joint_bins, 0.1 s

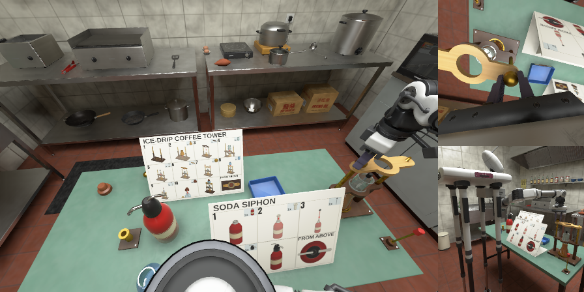R joints 105 110 -91 86 -70 90 134, 515 -486 1073, 0 0 -100, -45 89 0, 28. Torso joints 682. Base. Head -7 46. Camera 250 -10 1475, 69 -9 -72, -12 -99 0

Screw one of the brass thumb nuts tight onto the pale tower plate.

128 130 126 128 130 126 154 89 128 128 128 128 128 128
